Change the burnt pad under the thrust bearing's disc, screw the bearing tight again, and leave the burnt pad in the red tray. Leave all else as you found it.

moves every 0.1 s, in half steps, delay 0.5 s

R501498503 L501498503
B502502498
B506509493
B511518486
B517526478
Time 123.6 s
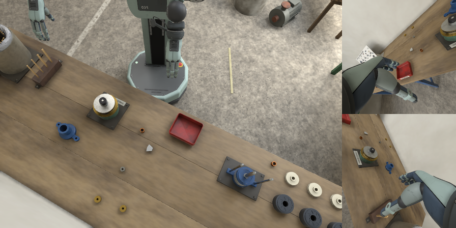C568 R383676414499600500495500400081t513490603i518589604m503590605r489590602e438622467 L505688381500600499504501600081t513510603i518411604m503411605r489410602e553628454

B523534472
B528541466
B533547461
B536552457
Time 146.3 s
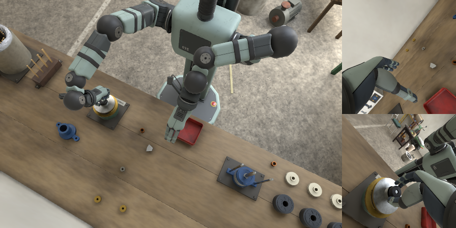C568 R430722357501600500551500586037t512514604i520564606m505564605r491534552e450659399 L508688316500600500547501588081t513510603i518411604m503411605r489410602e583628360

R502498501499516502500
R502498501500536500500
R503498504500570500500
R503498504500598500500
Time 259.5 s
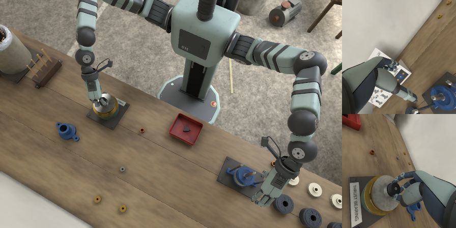C568 R430723357501600500505500400012t506528602i526557605m500550602r492534552e427653448 L577688265500600500548500588081t513510603i518411604m503411605r489410602e612644350

R508500493497546501500t501501500i502502501m498500500e534492445
R504500496499504502500i502503501
R504498497500460500500t504501500i501503500m499500500
R503498499498420499500t505501500
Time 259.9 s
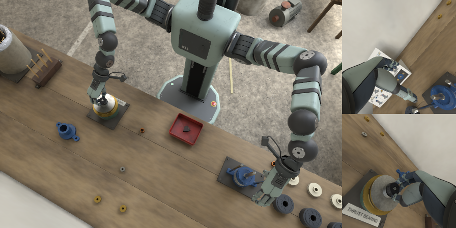C568 R429723358500600501425501433016t508525603i520558605m504551603r492534549e439641432 L577688265500600500548500588081t513510603i518411604m503411605r489410602e612644350

R503496499497394501500t505498500i500505500m500503500
R503496499497386501500t507492500i499506499m500510500r500500502
R503496499497382501500t507490501i498505500m503513501r500500504
R500498500499384502500t506491501i498501500m504510501r500500504
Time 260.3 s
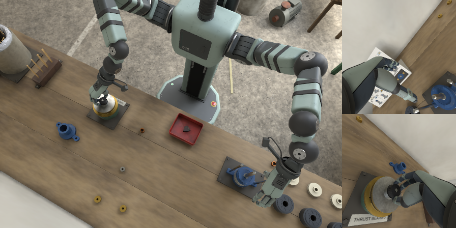C568 R430723357500600501417500444020t504523603i522560606m502552604r492534550e442640427 L578689265500600500548500588081t513510603i518411604m503411605r489410602e612644350

R499498502499384502500t502497501i499498500m503503501r500500503
R501498503499384502500t500501500m502499500
R501500503500386500500t499502500
R503500504500384500500
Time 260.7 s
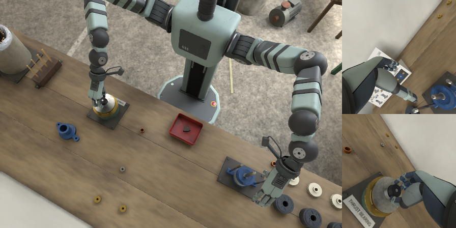C568 R431723357501600501477501403032t510518603i522566605m501559604r492534551e431647444 L578688265500600500548500588081t513510603i518411604m503411605r489410602e612644350

R503500504500384500500
R503500504500384500500
R503500504500386500500
R503500504500384500500
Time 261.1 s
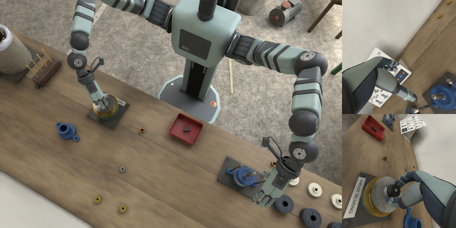C568 R430723357499600501565501424038t513514604i520565605m505565605r492534555e429652440 L578689265500600500548500588081t513510603i518411604m503411605r489410602e612644350

R502500505500386500500t500502500i500496500m500497500
R502502505500384500500t500506500i500495500m500494500e561528414
R502500505500398500500i500494500m500495500
R503498504500418500500i500494500m500495500
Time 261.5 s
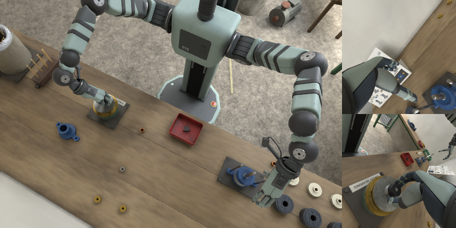C568 R430723357499600500600501498038t513514604i520565605m505565605r492534555e437653418 L578689265500600500548500588081t513510603i518411604m503411605r489410602e612644350

R500500504500446500500t500503500i500495500m500495500
R498502504500474500500t500499500i499498500m500498500e504514487
Rt501518495i498491497m499493497r500500499
Rt504538483i497481493m499483492r500500498
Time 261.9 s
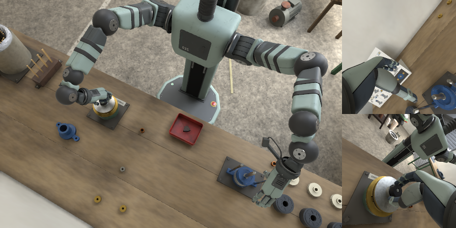C568 R430723357500600500576500565031t513517604i520561605m505561605r492534555e446657404 L578689265500600500548500588081t513510603i518411604m503411605r489410602e612644350

R499500502500502500500t508550465i496472486m499474485r500500497
Rt508551461i496470485m499472483
Rt508550462m499470483r500500498
R502500505499506502500t506546469i495473488m500473485r500500498
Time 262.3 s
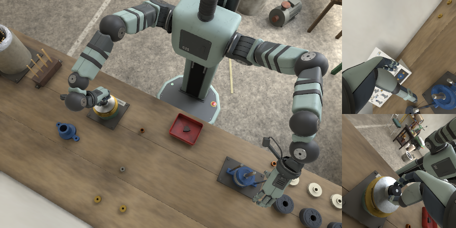C568 R430723357500600500550500586024t513520604i520556605m505557605r492534555e452658398 L578689265500600500548500588081t513510603i518411604m503411605r489410602e612644350

R502500505499516502500t504541475i496477490m500476488r500500498
R501500503500530500500t503536482i496481493m500480491r500500498
R501500503498544499500t503530487i498485495m501484493r500500498
R504500502497552501500t502522492i500488496m502487495r500501498
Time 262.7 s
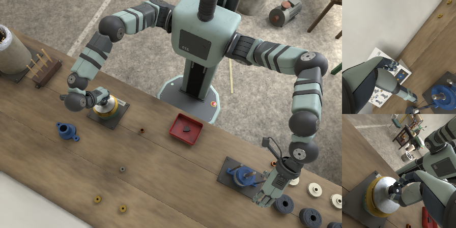C568 R430723357500600501551499586020t514523604i521555605m504558605r492534552e451658398 L578689265500600500548500588081t513510603i518411604m503411605r489410602e612644350

R504500502499554502500t501514496i499492498m501491497r500501498
R502500501500554500500t501509498i499496499m500494498r500501498
R502500501500556500500t502507499i499497500m499495499
R502500501500556500500i499497499r500501499
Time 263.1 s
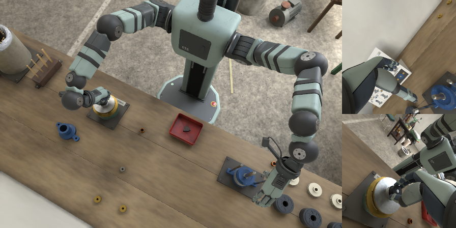C568 R430723357500600501563499577021t512523604i519555605m504558605r492534550e450658399 L578689265500600500548500588081t513510603i518411604m503411605r489410602e612644350

R500500500500556500500t503514496i498494498m499492497r500501500
R500498500500556500500t504520494i498492497m500489496
R500498500497556501500t504524492i498489496m500486494
R500498500497554501500t505532486i497483494m499482492
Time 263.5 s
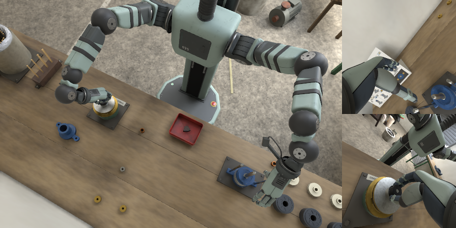C568 R430723357500600501588500548023t511521604i521555606m506558605r492535547e444657405 L578689265500600500548500588081t513510603i518411604m503411605r489410602e612644350

R500496500500554500500t505534484i497482493m499480491
R500496500500556500500t505535484i497482493
R500496500499556502500t504533485i497483494
R500496500499556502500t504530488i497485495m498483493e479500552
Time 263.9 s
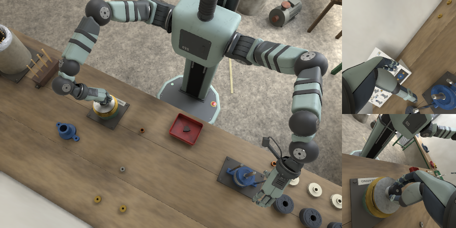C568 R430723357500600501600500509022t512522604i520555605m505558605r492536547e439655413 L578689265500600500548500588081t513510603i518411604m503411605r489410602e612644350

R498496499500556500500t504525491i498487496m498485494
R496496498497556501500t504520494i498490497m498488496
R496496498499556502500t504514496i499493498m498491497
R498496499499556502500t503511498i498495499m498492498
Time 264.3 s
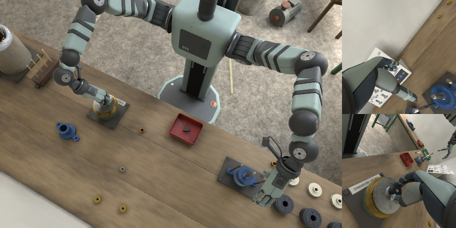C568 R431723357500600501594500466021t512522604i520555605m507558605r492536547e433652427 L578689265500600500548500588081t513510603i518411604m503411605r489410602e612644350

R498496499500556500500t503509498m499493498
R497496501498546499500t502513497i499494499m500491497
R496496503500524500500t502515496i499493498m500490496
R497496501499508502500t501516496i499492498
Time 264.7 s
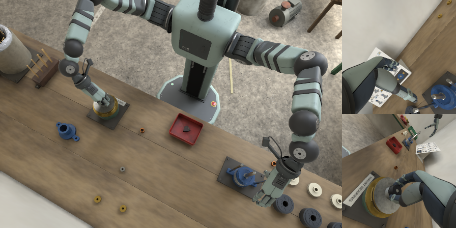C568 R431723357500600500576500436022t512522604i521555605m506558606r492536547e430652435 L578689265500600500548500588081t513510603i518411604m503411605r489410602e612644350

Rt501515496
Rt500515496
R501498503500500500500
hold
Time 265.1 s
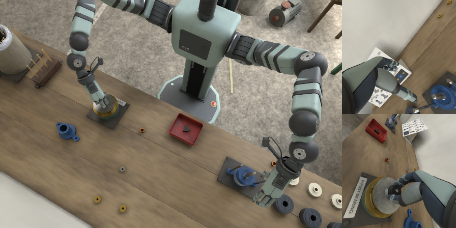C568 R431723357501600500550500414023t514521605i520556606m505558606r492536547e428652443 L578689265500600500548500588081t513510603i518411604m503411605r489410602e612644350

hold
hold
hold
hold
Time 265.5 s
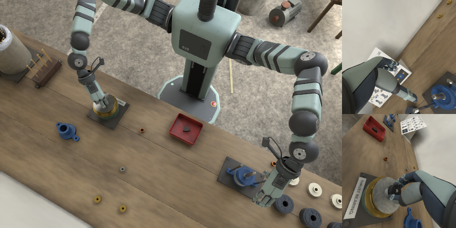C568 R431723357500600500549500413023t514521605i521555606m505558606r492536547e428652444 L578689265500600500548500588081t513510603i518411604m503411605r489410602e612644350

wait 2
R499498502500486500500t500511497i499494498m500493497
R496496503500474500500t500504499i500498499m500497499
R496496503500468500500t499500500i500501500m500501500
R498496504500466500500t499499500
R499498502500464500500t499499500i499500500m500501500
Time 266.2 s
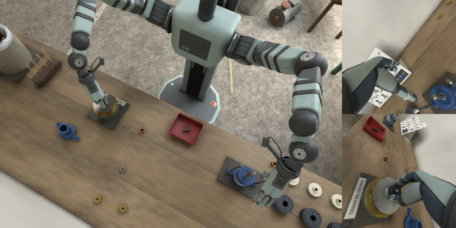C568 R431723357500600500549500413023t514521605i521555606m505558606r492536547e428652444 L578689265500600500548500588081t513510603i518411604m503411605r489410602e612644350

R501500503500466500500t499499500m500501500
R501500503500468500500t499497500i500502500m500503500
R501500503500468500500t498501499i499496499m500497499r500498508
R501500503500476500500t499511498i499492498m500494498
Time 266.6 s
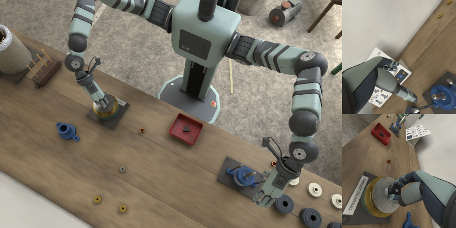C568 R430723357500600500561500421025t515520605i521557606m505558606r492536547e429652441 L578689265500600500548500588081t513510603i518411604m503411605r489410602e612644350

R501500503500486500500t502533488i497481494m499483494r500499505
R500498504500492500500t507548471i496471487m499476487r500501499
Rt509552460i495467483m499473484r500500498
R500498504500500500500t508548465i496469484m500475486r500500498
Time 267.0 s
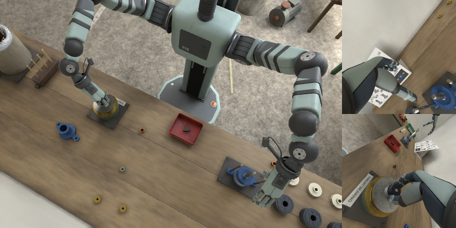C568 R430723357500600500579500439028t514518605i521559606m505560606r492536547e430652435 L578689265500600500548500588081t513510603i518411604m503411605r489410602e612644350

R501498503500506500500t508545471i496471487m501477488r500500498
R501498503500518500500t507539478i496475490m500480491r500500498
R501498503499530502500t506533484i497478492m501484493r500500498
R501498503499542502500t505526489i498482494m503489495r500500498
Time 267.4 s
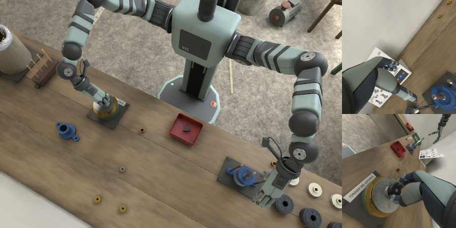C568 R430723357500600500586500449021t513523604i520557606m504556605r492534553e431652432 L578689265500600500548500588081t513510603i518411604m503411605r489410602e612644350

R501498503500550500500t503519494i498486496m504494498r500500498
R503498504500554500500t503511497i497490497m502497499r500501498
R501498503500554500500t503507499i498492498m502498500r500501498e489506535
R501498503500554500500t503505499i498493499m501499500
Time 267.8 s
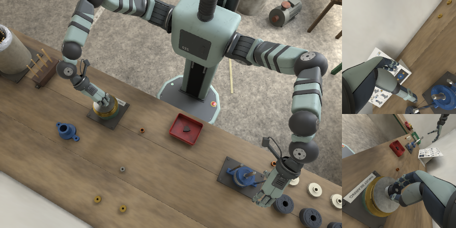C568 R430723357500600500582500442019t512524604i519557606m500554604r492534550e430652435 L578689265500600500548500588081t513510603i518411604m503411605r489410602e612644350

R501498503500554500500t504507498i498492498r500501500
R501498503500554500500t504512497i498491497m500496498
R501498503500554500500t505517495i498488496m500494497
R501498503500554500500t506524492i497485495m500490496
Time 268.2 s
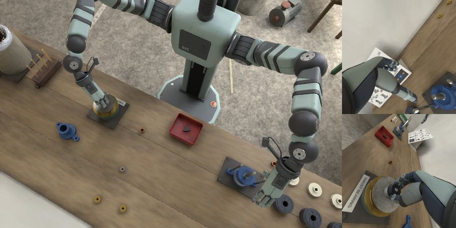C568 R430723357500600500560500420022t511522604i521557606m504556605r492534548e429651441 L578689265500600500548500588081t513510603i518411604m503411605r489410602e612644350

R501498503500556500500t509533486i497481493m499486494
R501498503500554500500t509535484i496479492m499485494
R501498503498554499500t509534485m499486494r500500499
R501498503498554499500t510530487i497481493m500487495
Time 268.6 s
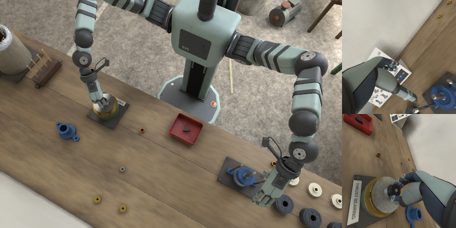C568 R430723357500600500520500402022t510521604i521556606m505556605r492536548e428651448 L578689265500600500548500588081t513510603i518411604m503411605r489410602e612644350

R499498502500552500500t511527490i498483495m500489496
R499498502500534500500t512522493i498486496m500491497
Rt513517495i497489497m499494498
Rt512513497i497491498m499496499
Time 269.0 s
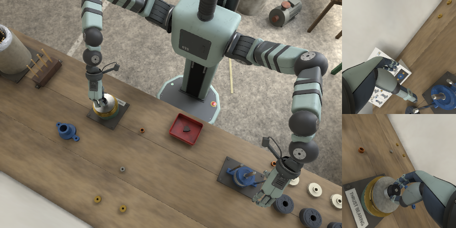C568 R430723357500600500486500401020t509523604i521556605m505556604r492536548e430648447 L578689265500600500548500588081t513510603i518411604m503411605r489410602e612644350

Rt511510498i498493498m499497499
Rt509508499i498494498m500498499
Rt508506499i498494498r500500501
Rt508508498r500500502
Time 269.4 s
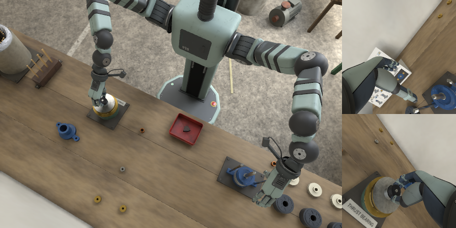C568 R430723357499600500455500411021t507522604i521555606m506556605r492536547e434644442 L578689265500600500548500588081t513510603i518411604m503411605r489410602e612644350

R504498502t510513497i498492498m499496499
Rt511519495i498488497m499493498
Rt512528490i497484495m499489496
R504498502t513531488i497482494m500487495r500500499
Rt513529489i497483494m500489496
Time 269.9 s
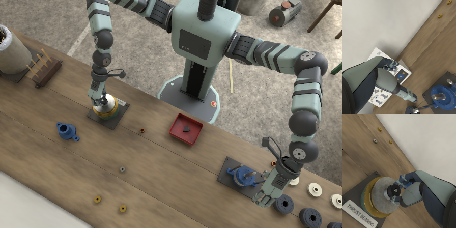C568 R430723357500600500454500411023t508521604i520556606m505556605r492536547e434644442 L578689265500600500548500588081t513510603i518411604m503411605r489410602e612644350

R504498502500494500500t507515496i498491497m500494498
R504498502500482500500t500499500i499500500m499500500r500500501
R504498502500472500500i500501500m500501500e483520516
R504498502500466500500t500499500m500501500
R501498503500466500500i500501500m500501500
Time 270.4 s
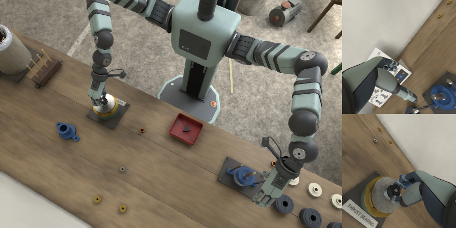C568 R430723357500600500454500411021t508522604i520556606m505556605r492536548e434644442 L577689265500600500548500588081t513510603i518411604m503411605r489410602e612644350

R499498502500466500500t501499500i500501500m500501500
R499498502500466500500t501495500i500505500m500505500
R501498503500468500500t503493500i500506500m500506500r500499503
R501498503500472500500t504505500i500495499m501496500r500498507
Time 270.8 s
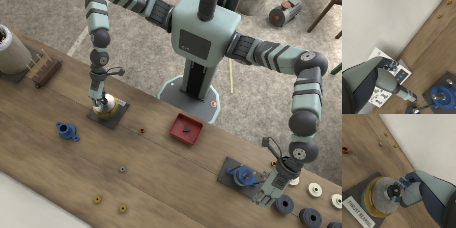C568 R431723357500600500468500405025t508520604i520558606m504557605r492536549e432646444 L578689265500600500548500588081t513510603i518411604m503411605r489410602e612644350

R501500503500482500500t505525494i498484496m500487496r500498505
R501500503500490500500t502502500i499496499m501499500r500499504
R501498503500494500500t502509498i499494499m500496499r500500501
Rt504532487i498482494m500485494r500500499
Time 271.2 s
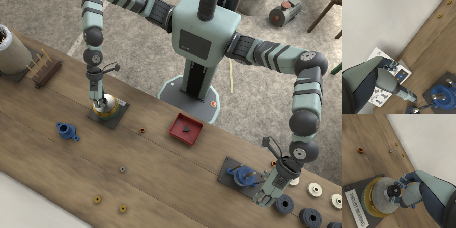C568 R431723357500600500495500400033t509516604i520562606m504562605r492536550e429650448 L578689265500600500548500588081t513510603i518411604m503411605r489410602e612644350

R501498503500502500500t508549468i496471487m499474486r500500497
R501498503500510500500t510552460i496468483m499472483
R502498501500518500500t509550464i495469485m499473484r500500498
R502498501500520500500t509546470i495473488m499475487r500500498
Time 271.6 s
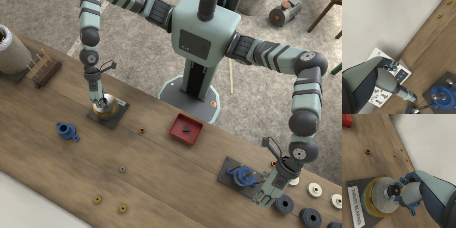C568 R430723357500600500505500400025t512520604i520558605m505558605r492534555e429650448 L578689265500600500548500588081t513510603i518411604m503411605r489410602e612644350

R499498502500520500500t509541477i496477491m500478490r500500498
R499500502500518500500t508535483i497480493m500482492r500500498
R499500502500518500500t508529488i498484495m500485494r500500498
R501500503500518500500t507521493i497488496m501491496r500500498
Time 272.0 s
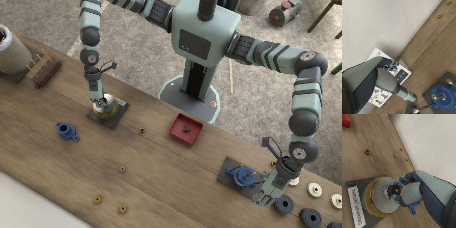C568 R431723357500600500500500400021t510523604i521556605m504557605r492534553e429650448 L578689265500600500548500588081t513510603i518411604m503411605r489410602e612644350

R502500501500516500500t506513497i497492498m500494498r500500498
R502500501500516500500t506509498i498494498m500496498r500501498
R501500503500518500500t507507499i498495499m500497499
R501500503500518500500t507506499i499496499m500498499
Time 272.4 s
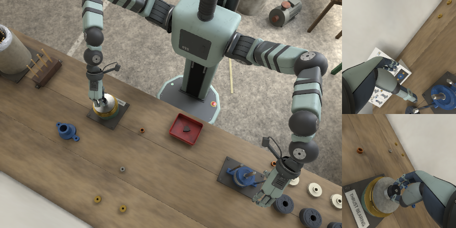C568 R430723357500600500485500401020t509523604i521556605m505556605r492534550e430648447 L578689265500600500548500588081t513510603i518411604m503411605r489410602e612644350

R501500503500518500500t508511498i499494499m500496499r500501500
R504500502500518500500t508518495i498490497m500492497
R504498502500518500500t509527490i498485495m499488495
R504500502500518500500t509527490
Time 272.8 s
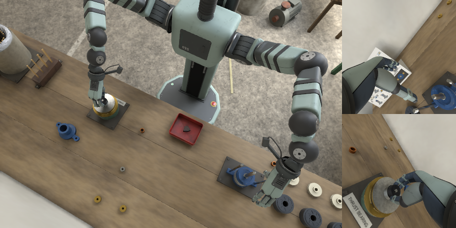C568 R430723357500600500473500404022t508521604i520556605m505556605r492535548e431647445 L578689265500600500548500588081t513510603i518411604m503411605r489410602e612644350

R502500501500518500500t511526490
R502498501500518500500t512525491e506498483
R502498501500518500500t513523492i496487496m500489496r499501499
R502500501500518500500t513521493i496488496m500490496
